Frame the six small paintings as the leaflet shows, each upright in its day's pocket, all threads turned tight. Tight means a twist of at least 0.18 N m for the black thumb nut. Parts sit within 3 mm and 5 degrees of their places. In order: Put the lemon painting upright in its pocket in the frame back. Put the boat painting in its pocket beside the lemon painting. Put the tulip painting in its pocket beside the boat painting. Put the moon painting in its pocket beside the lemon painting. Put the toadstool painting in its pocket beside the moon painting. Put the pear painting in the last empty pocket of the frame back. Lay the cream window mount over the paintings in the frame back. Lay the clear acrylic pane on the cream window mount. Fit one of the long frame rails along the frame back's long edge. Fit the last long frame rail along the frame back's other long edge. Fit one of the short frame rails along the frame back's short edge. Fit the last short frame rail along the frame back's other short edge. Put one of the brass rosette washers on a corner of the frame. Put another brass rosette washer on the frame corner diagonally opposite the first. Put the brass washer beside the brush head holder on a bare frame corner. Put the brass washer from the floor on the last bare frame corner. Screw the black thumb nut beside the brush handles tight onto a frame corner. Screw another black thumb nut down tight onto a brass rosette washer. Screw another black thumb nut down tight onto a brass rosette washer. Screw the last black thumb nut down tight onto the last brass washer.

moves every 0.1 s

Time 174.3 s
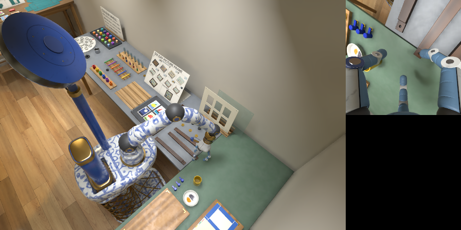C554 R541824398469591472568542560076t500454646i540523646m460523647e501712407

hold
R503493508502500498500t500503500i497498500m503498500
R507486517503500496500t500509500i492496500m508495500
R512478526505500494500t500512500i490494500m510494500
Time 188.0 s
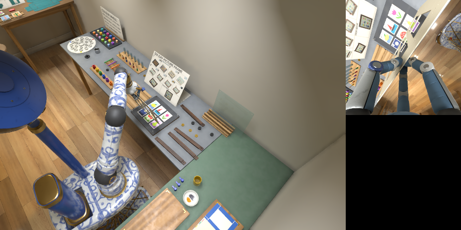C554 R439764478524595521429532438000t500490646i505502645m495503645e434693387

R499531498522501474500
R499536498523501474500
R499542497523501474500
R499548497522500474500e483512528
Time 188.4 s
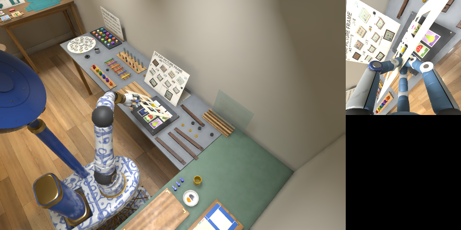C554 R440779477555569547449573454000t500490646i505503645m495503645e422688383

R499554498522500475500e489528550
R499557500522500476500e489546567
R498557501521500477500e486561572
R498556501519499479500
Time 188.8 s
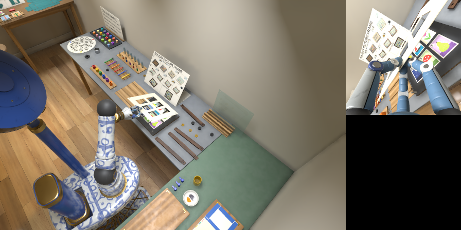C554 R440801478572532562476595479000t500490646i505503645m495503645e417705407

R499553500517499482500
R500549498515500484500
R500540498512500487500
R500529499508500491500
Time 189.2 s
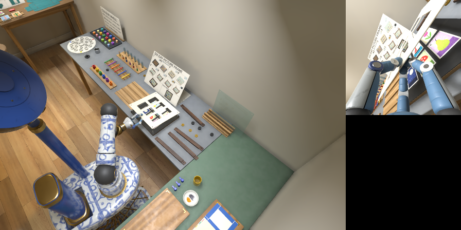C554 R439819478575504566496600497000t500490646i505503645m495503645e409735426

R501515499504500495500
hold
hold
hold
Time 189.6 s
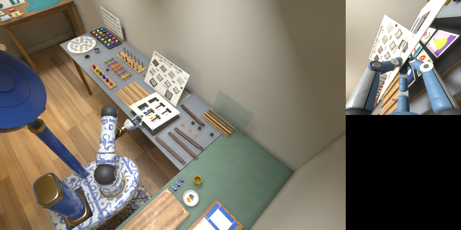C554 R440821478575501566499600499000t500490646i505503645m495503645e407742428

hold
hold
R499505503502500499500
R497510505503500499500
R498513504
